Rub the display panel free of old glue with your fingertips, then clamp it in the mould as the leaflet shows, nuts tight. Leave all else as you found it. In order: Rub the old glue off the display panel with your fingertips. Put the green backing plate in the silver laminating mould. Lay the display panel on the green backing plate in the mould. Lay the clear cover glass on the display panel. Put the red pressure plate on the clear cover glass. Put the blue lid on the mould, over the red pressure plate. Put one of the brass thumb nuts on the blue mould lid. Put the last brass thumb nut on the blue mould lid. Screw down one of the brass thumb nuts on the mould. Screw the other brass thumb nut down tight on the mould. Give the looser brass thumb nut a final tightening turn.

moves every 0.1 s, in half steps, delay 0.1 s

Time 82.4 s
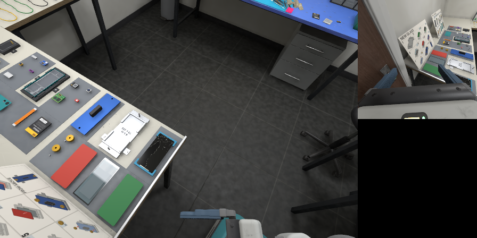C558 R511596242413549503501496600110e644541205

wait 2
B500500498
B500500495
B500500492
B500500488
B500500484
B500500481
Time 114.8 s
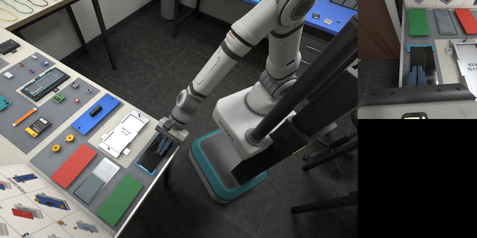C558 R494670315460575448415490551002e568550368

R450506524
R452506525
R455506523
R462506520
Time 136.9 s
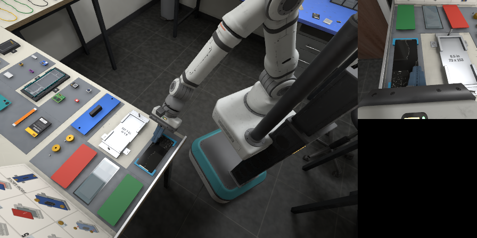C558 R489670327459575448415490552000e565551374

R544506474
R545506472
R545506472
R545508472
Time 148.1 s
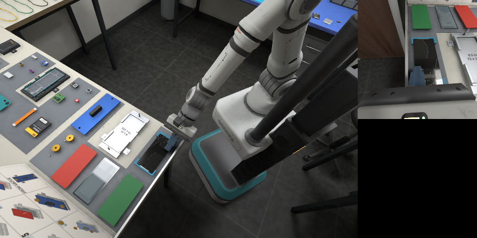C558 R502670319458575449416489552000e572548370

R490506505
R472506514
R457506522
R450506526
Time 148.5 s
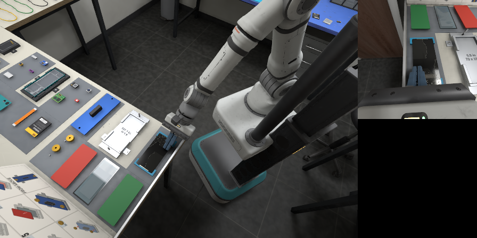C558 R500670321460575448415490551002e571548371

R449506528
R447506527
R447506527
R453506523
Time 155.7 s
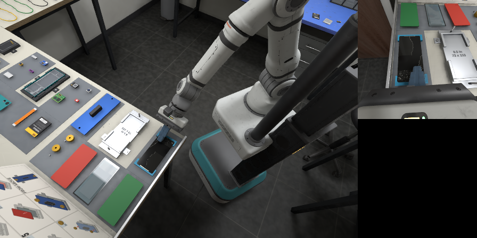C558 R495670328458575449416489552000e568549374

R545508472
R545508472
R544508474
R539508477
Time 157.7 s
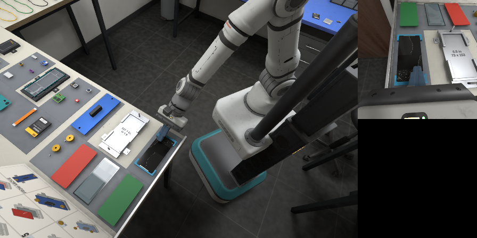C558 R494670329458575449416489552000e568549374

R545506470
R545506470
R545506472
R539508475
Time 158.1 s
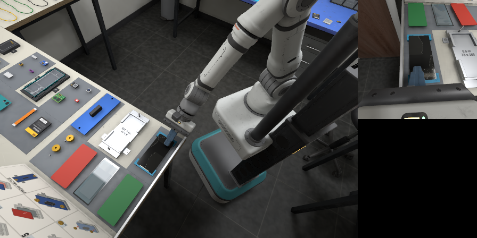C558 R502670324458575449416489552000e572547372

R514506490
R485506508
R465506518
R457506522
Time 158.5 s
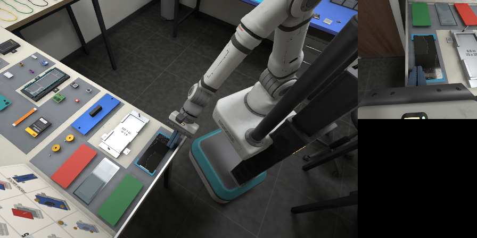C558 R503670323459575449415489552002e573547372

R457506524
R452506525
R452506525
R453506523
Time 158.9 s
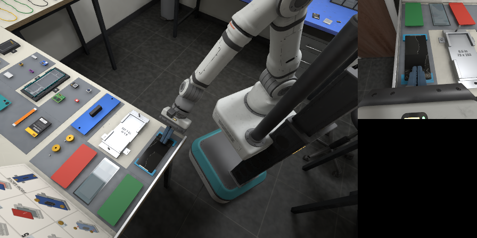C558 R496670328460575448415491551002e569548374

R455506522
R460506519
R481506507
R504506493
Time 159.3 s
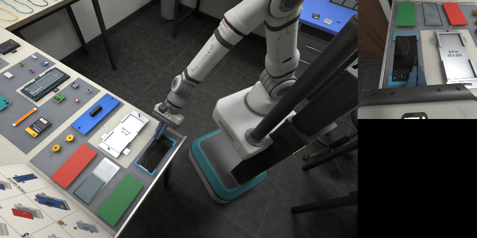C558 R490670332460576448415491551001e565550376

R523506482
R535506475
R539506470
R539506470
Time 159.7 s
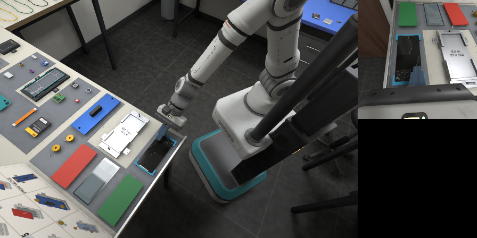C558 R493670329459575449416489552000e567549375

R540506473
R540508473
R543508472
R545508472
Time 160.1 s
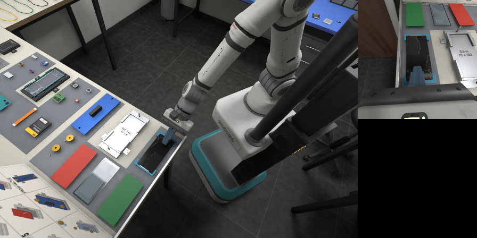C558 R499670325458575449416489553000e571548373

R532508479
R518508489
hold
hold
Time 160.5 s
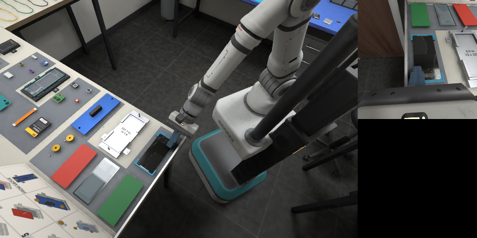C558 R504670323458575449416488553000e573547372

R492506504
R475506513
R459506523
R452506527
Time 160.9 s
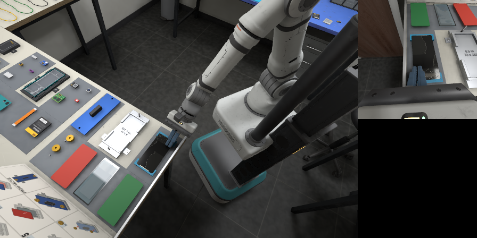C558 R502670324459575448415490552002e572547372

R449506528
R447506527
R447506527
R453506523
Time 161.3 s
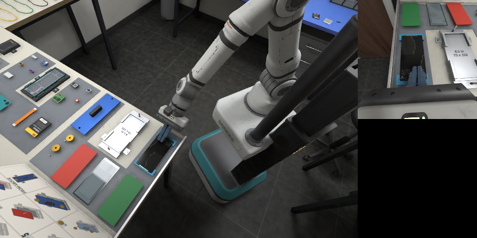C558 R494670329460575448415491551002e568549375

R481506507
R510506488
R531506476
R541506471
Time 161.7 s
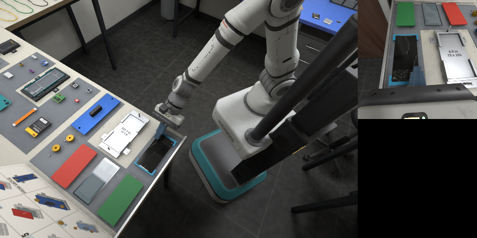C558 R491670331459575449415490552000e566550375

R543506470
R545506470
R547506471
R545506472
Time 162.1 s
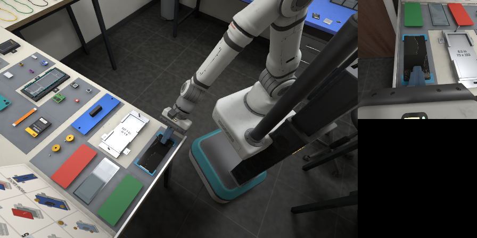C558 R498670326458575449416489552000e570548373

R542506473
R537506476
R516506488
R491506503
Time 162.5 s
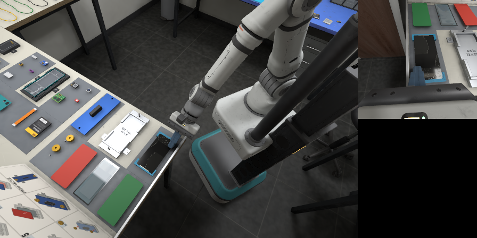C558 R505670322458575449416489552000e574547371

R470506516
R459506523
R455506522
R453506523
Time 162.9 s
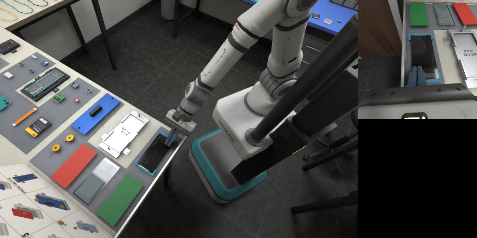C558 R501670325460575448415490551002e572547373

R450506524
R453506523
R450506524
R453506523
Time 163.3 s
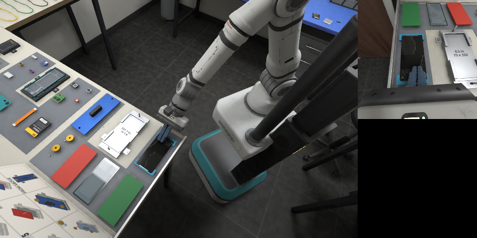C558 R494670329461576448415491551002e568549375

R479506508
R507506492
R528506479
R538506472
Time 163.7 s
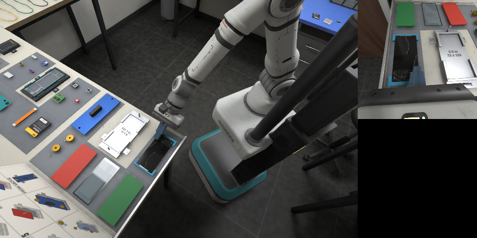C558 R491670331459575449415490552000e566550375

R541506469
R545506470
R545506470
R545506472
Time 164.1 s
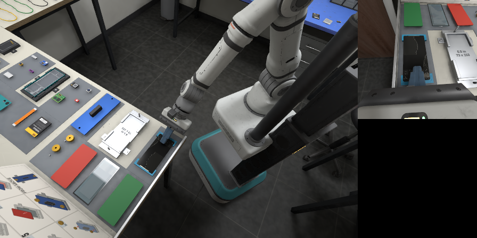C558 R498670326458575449416489553000e570548373

R545506472
R539508475
R514506490
R487506507
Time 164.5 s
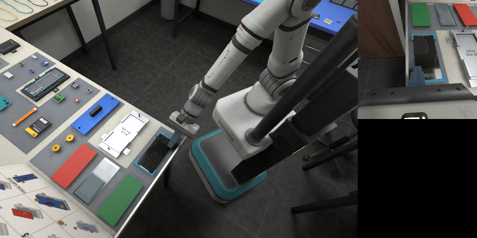C558 R505670322458575449416488552000e574547371

R469506518
R459506523
R455506522
R453506521
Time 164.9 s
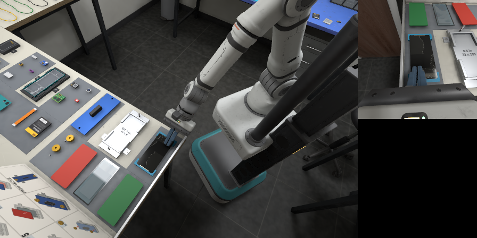C558 R500670325460575448415490551002e571547373

R453506523
R451506522
R453506523
R458506520
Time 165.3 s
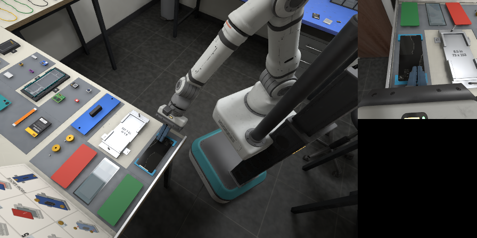C558 R493670330460576448415490551002e567549375

R479506508
R504506493
R523506482
R533506475
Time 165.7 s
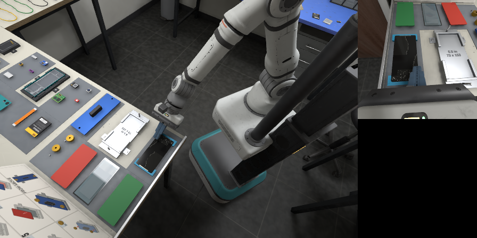C558 R490670331459576449415490552000e566550376

R539506470
R540506473
R542506473
R542508473
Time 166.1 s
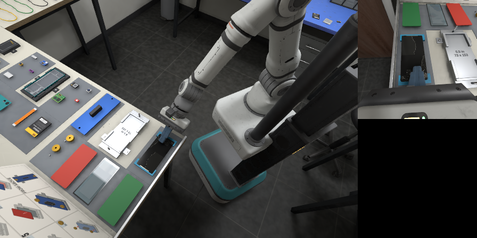C558 R496670327458575449416489552000e569548374

R543508472
R543508472
R532508479
hold
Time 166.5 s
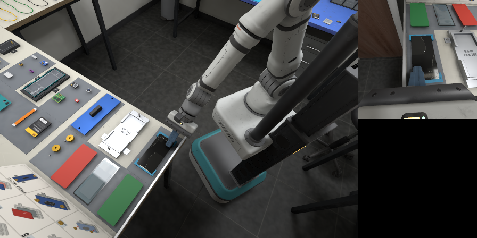C558 R503670323458575449416489553000e573547372

hold
R491506503
R475506513
R459504523
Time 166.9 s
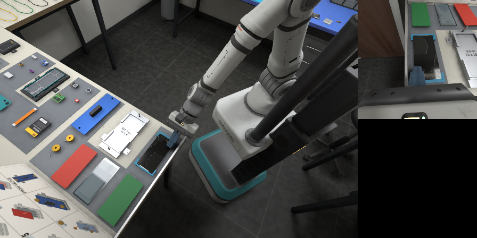C558 R503670323459575449415489552001e573547372

R452506527
R449506528
R450506526
R447506527
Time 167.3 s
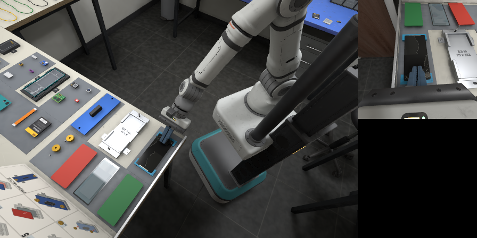C558 R496670328460576448415490551002e569548374

R453506523
R479506508
R506506489
R528506477
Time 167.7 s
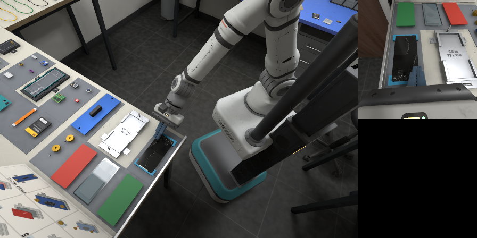C558 R490670331460576448415490552000e565550376

R539504470
R541506469
R543506472
R545506472
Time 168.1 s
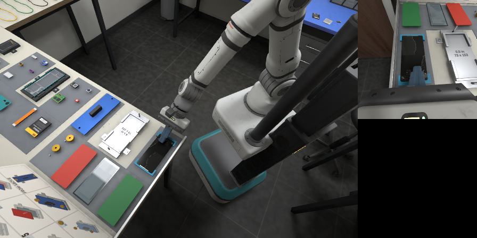C558 R496670327458575449416489552000e569548374

R545506470
R543506472
R537506476
R511506491
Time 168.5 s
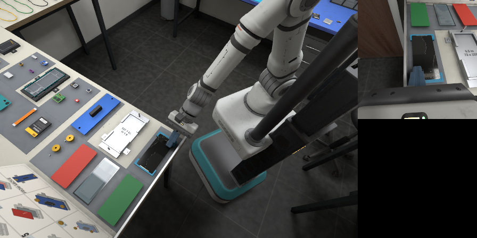C558 R504670323458575449416489553000e573547372

R483506507
R465506518
R457506524
R457506524
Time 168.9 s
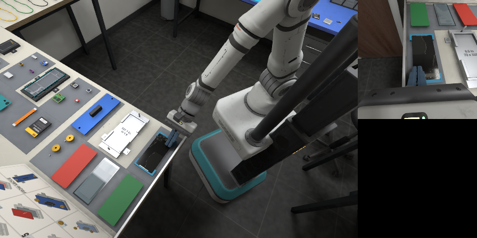C558 R502670324460575448415490552003e572547372

R454506525
R452506525
R452506525
R455506522
